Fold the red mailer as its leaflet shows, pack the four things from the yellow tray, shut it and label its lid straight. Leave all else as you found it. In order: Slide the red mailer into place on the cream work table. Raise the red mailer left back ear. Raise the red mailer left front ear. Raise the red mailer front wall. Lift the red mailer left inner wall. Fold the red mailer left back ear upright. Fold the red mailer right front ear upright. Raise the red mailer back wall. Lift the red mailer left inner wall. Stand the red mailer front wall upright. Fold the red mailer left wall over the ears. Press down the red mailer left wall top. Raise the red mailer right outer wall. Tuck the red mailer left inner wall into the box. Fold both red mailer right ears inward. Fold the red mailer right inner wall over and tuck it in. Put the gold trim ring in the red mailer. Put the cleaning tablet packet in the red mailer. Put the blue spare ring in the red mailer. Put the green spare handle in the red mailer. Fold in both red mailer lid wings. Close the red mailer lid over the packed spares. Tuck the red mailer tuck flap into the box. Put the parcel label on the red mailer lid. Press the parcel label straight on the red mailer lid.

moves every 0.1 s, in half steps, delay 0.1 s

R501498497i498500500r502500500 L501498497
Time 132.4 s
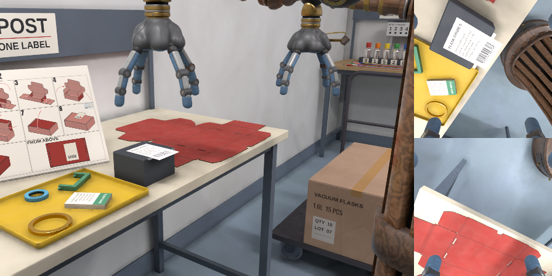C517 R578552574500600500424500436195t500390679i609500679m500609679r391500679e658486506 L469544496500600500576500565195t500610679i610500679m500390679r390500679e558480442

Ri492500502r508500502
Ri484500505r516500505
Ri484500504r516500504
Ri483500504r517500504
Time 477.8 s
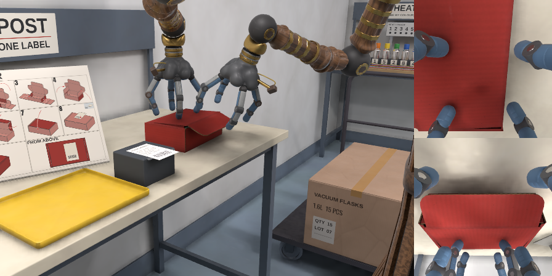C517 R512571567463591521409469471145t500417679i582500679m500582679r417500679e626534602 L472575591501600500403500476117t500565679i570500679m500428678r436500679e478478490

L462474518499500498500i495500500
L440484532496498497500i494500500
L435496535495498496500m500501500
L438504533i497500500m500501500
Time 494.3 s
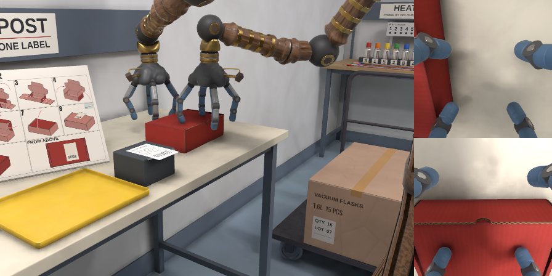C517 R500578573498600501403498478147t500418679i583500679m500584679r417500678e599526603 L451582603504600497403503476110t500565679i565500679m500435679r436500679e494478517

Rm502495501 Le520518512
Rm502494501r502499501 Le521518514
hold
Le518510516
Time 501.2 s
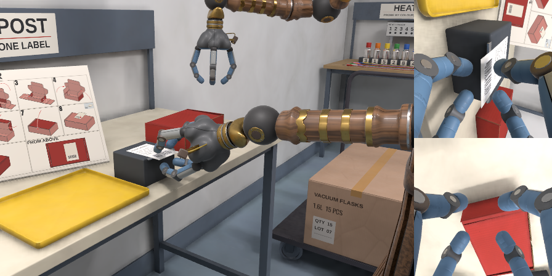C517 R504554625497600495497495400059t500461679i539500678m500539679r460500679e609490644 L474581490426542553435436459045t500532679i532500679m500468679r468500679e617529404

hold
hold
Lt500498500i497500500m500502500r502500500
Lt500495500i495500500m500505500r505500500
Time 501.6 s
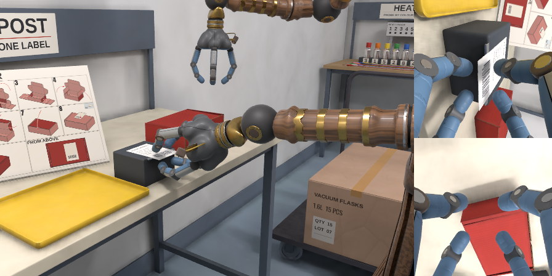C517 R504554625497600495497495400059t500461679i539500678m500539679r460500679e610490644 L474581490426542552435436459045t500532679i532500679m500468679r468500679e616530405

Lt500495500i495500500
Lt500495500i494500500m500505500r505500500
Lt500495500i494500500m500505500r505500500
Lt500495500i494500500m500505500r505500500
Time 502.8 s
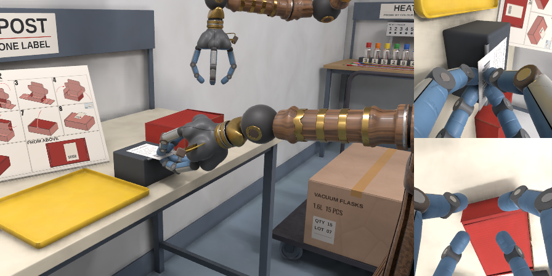C517 R504554625497600495497494400059t500461679i539500678m500539679r460500679e609490644 L474581490426542552435436459009t500514680i513500680m500485680r484500680e616530405

Lt500501499m500507499
Lt500495498i493500497m500505497r507499497
L502500499t500491496i488500494m500508495r511499495
Lt500489495i484500492m499511492r515499493
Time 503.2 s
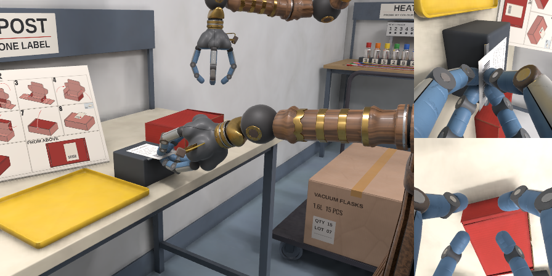C517 R504554625497600495497494400059t500461679i539500678m500539679r460500679e609490644 L474581491426542552435436459005t500513679i513500680m500488680r486501679e616530405

Lm500512492
Lr513498493
Lr512498493
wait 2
L505482497e502498495
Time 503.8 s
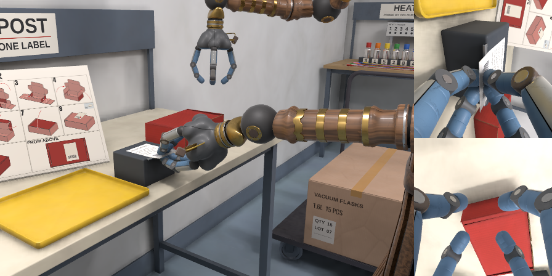C517 R504554625497600495497494400059t500461679i539500678m500539679r460500679e609490644 L474581491426541553435435459004t500512679i511500679m500489678r487501679e616530405

L509458495e504492486
L515436490e512486484
L518424490t500495497i491500495m501507496r508500496
L523420505t500494497m501508496r509500495
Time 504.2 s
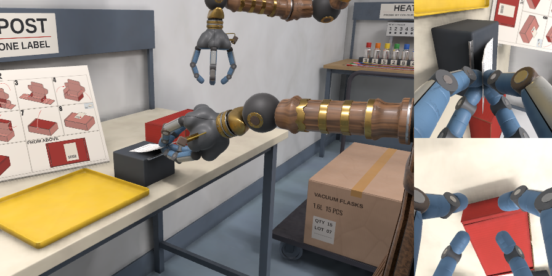C517 R504554625497600495497494400059t500461679i539500678m500539679r460500679e610490644 L475573490426542552435436460003t500511679i510500679m499489678r488500678e618528402

L527424529i489500494m501510495r510500495
L524452560500498500500i490500495m501509495r509500495
L518482588t500495497i491500495m501508495e513530586
L516496601500498500500
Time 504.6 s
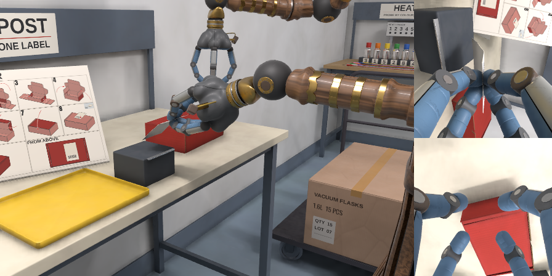C517 R504554625497600495497495400059t500461679i539500678m500539679r460500679e609490644 L480559496426542552435436459003t500511679i510500679m499489679r488501679e623528408

L517500602t500494497i490500494
L517502602
L516502601503498501500e478524555
L515500599e460528535
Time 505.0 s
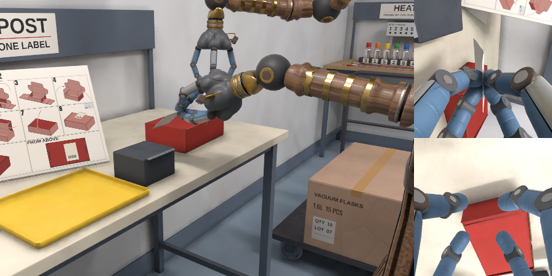C517 R504554625497600495497494400059t500461679i539500678m500539679r460500679e609490644 L484558519425542551436436458003t500511679i510500679m499489678r488501679e624534426

L518502600500500500500e444530523
L518502600500500500500m501509495r510501494e436530525
L515502599500498500500t500495497i491500495m501508496r509501495e436528533
L516502601
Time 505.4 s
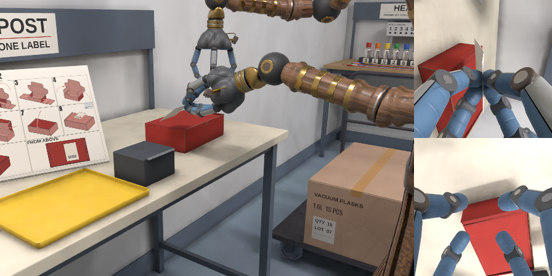C517 R504554625497600495497494400059t500461679i539500678m500539679r460500679e609490644 L487559541424542549437435457003t500511679i510500679m499489678r488501678e615539433

R494498494501498502500 L516500601r508499496
R468500479505492504500 L517500598500498500500i490501495m501509495r509499495
R437502464509486504500 L517502598
R422504456512482505500 L514502597
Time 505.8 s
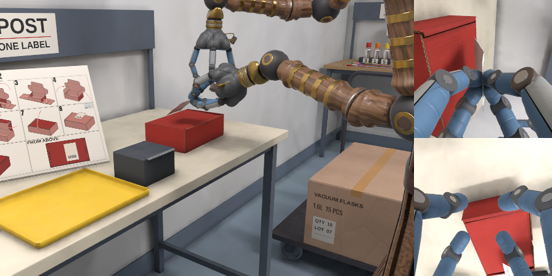C517 R501554624495600496500496400059t500461679i539500678m500539679r460500679e607490644 L491559564423542548438435456003t500511679i510500679m499489678r488500679e601545443

R419504455513480507500 L511500592502500499500
R422504456511480508500e429480475 L510500556t500494496i489501493m501510494r510500494
R426502456511482508500 L507498517t500493496i488501493m501511494r512500493
R438504445508484507500 Lt500494497i489500494m501510495r510500494
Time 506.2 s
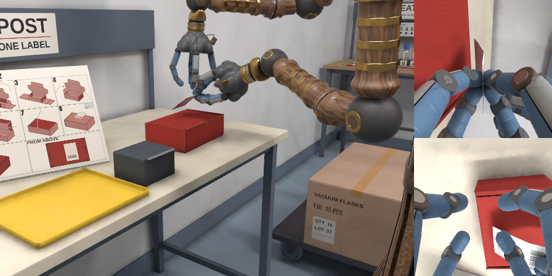C517 R483556615492600503514504401059t500461679i539500678m500539679r460500679e590486638 L493560582422541547439435455003t500512679i510500679m499489678r488501678e585548453

R451510431508488507500 Lt500495498i491500496m501508496r508500496
R471516422
R488518420
R499512448 L499500498i491500495r509499495
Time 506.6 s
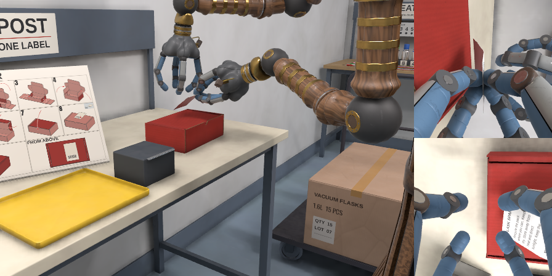C517 R472558602488599508522510403059t500461679i539500678m500539679r460500679e579486631 L493560582422542547438436455003t500512679i510500679m499489679r488501679e585548452

hold
hold
hold
R502498499500498500500
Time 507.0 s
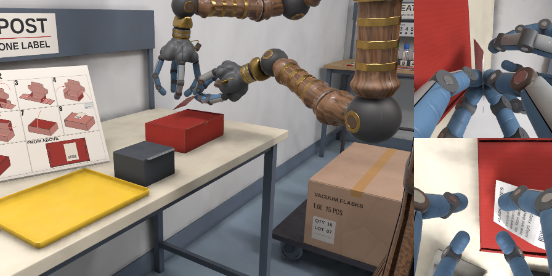C517 R472560595488599508522510403059t500461679i539500678m500539679r460500679e577488629 L493560582422542547438436455003t500512679i510500679m499489679r488501679e585548453

hold
hold
L499498498
hold
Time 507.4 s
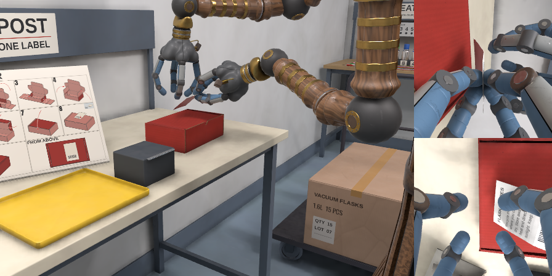C517 R472560595488599508523510403059t500461679i539500678m500539679r460500679e577487629 L493560582422542547438436455003t500512679i510500679m499489679r488501679e585548453

hold
hold
R501498497 L500510500500498500500
L500524500
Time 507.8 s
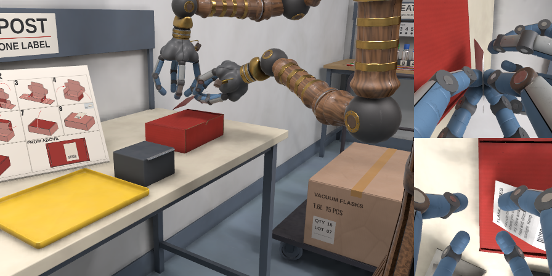C517 R472560596488599508523510403059t500461679i539500678m500539679r460500679e577487629 L493560582422542547438436455003t500512679i510500679m499489679r488501679e585548453

L501528502499498498500
R500504500 L501528502498498496500
R495534503e493506490 L500526500495498491500
R489566506e492516481 L501526497491500484500i491501494r510500494
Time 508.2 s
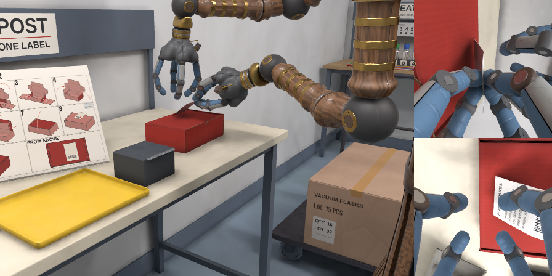C517 R472561596488599508523510403059t500461679i539500678m500539679r460500679e577488629 L493566583422543546438436455003t500512679i510500679m499489679r488501679e583548453

R493568504e494522481 L501524497488500477500
R498550501 L499520498487500475500
R502536499 L502512499491500484500i489501494m500510495r511500494
R502526499 L501502497496500493500t499493496i488501493m500511493r512500492
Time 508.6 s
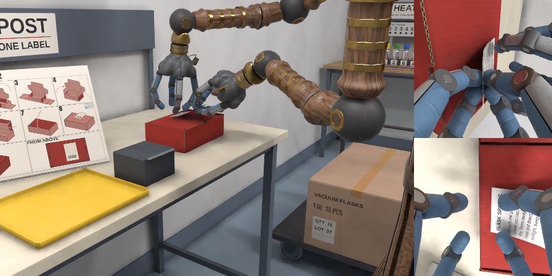C517 R470574597488599507523510403059t500461679i539500678m500539679r460500679e576491625 L493572583429557541429442459003t500512679i511500679m500489679r489501678e577548456

R503514496 Lt499494497i488500494m500509495r511500494
Lt499493496i487500493m500511494r511499494
Ri502501502m501502502 Lm500511493
Ri502502502 Lr512499493
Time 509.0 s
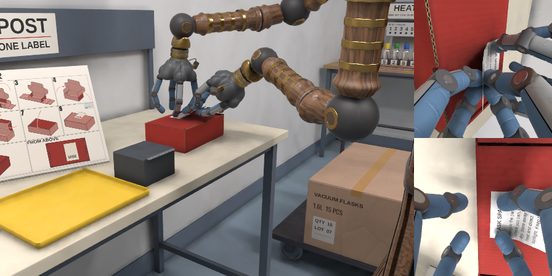C517 R470576597488599507523510403058t500461679i538499677m499538678r460500679e576492624 L493573583431560540428444460003t500512679i510500679m499489679r489501678e575548457

Rm501503502 Lt500503500r498500500
Li492500496m500507496
Ri503502502m501504502 Lt500503500r498500500
Ri503503503 Lt500504500r498498500
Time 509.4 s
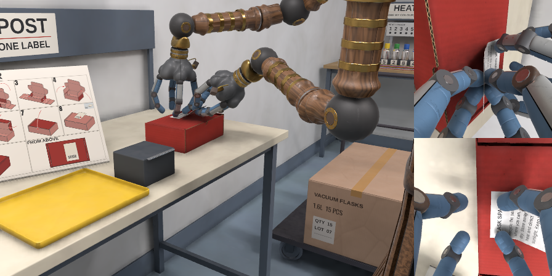C517 R470576597489599507523509403058t500460679i538499678m499538678r460500679e576492624 L493573583431560540427444461005t500514679i509501679m499490678r487502679e575548457

Lt500504500r498497500
Ri504503503m502504503 Lt500504500r498496500
Rm502504503 Lt500504500r498496500
Lt500504500m502506497r498497500
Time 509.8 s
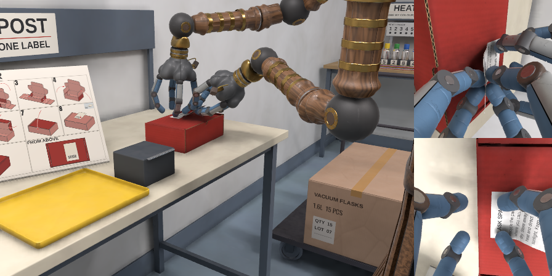C517 R470576597489599507523510403059t500460679i538500679m499539678r460500679e576492624 L493573583431560540428444460009t500519679i508501679m498490678r484501679e575548457

Rm502505502 Lt500504500r498497500
Ri505503502 Lt500504500r498498500
Lt500504500r498498500
Rm502506502 Lt500504500r498499500
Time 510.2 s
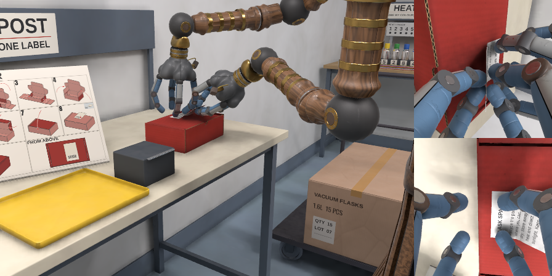C517 R470576597489599507523509403059t500460679i539500679m500539679r460500679e576492624 L493573583431560540428444460014t500524679i508502678m497490678r481500679e575548457

Lt500504500r498500500
Lt500504500r498501500
R503514496i506503502 Lt500504500r498502500
Lt500504500r498501500
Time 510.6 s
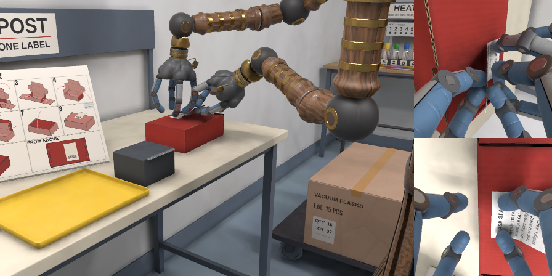C517 R470576597489599507523509403059t500460679i539500679m500539679r460500679e576492624 L493573583431560540428444460018t500529679i508502678m497491677r479500679e575548457

L502498499498500501500t500504500r498500500
Rm501506502 L502500499486500503500t500504500r498499500
L503500501472500506500t500504500r498499500
L501500502465498507500t500504500r498499500
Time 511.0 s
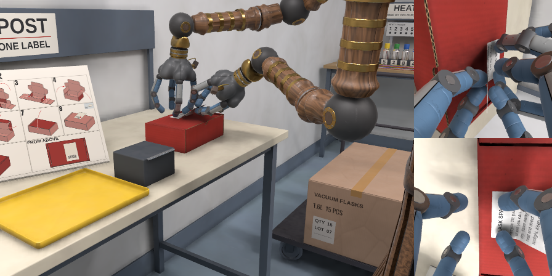C517 R470576597489599507523510403059t500460679i539500679m500539679r460500679e576492624 L493573583430561538428441463023t500534679i508503678m497491677r477501679e573548458

L501498502465498507500t500504500r498500500
Ri506502503m501506503 L502498499480498504500t500504500r498500500
L505498497494500501500t500504500r498499500
Ri507502503m501506503 L508498493r498499500
